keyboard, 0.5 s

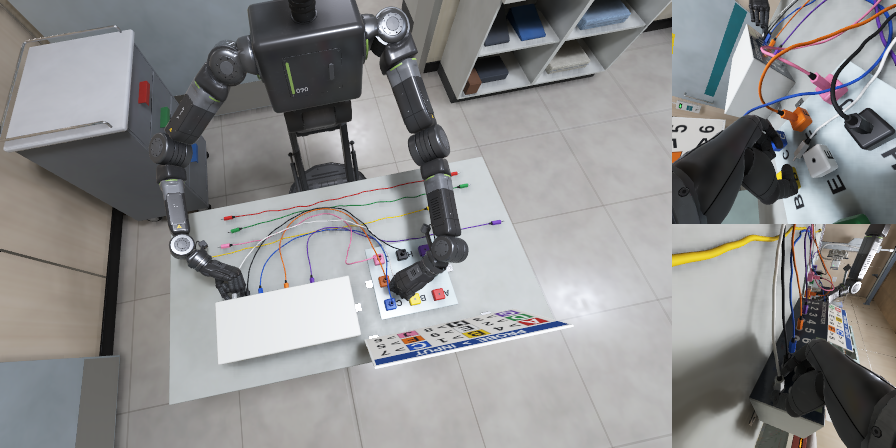R -366 957 129, 16 54 -82, 98 0 19, 13, tips 15 27 124, 15 67 126, 6 44 74, -10 40 66, -21 39 60. L 175 958 150, 8 95 -30, 96 0 27, 15, tips 17 -26 106, 17 -68 107, 6 -44 75, -10 -40 66, -22 -39 59. Base. Camera 1003, -4 93 36, 100 5 0

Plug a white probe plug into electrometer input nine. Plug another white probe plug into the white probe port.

L> a6 f30
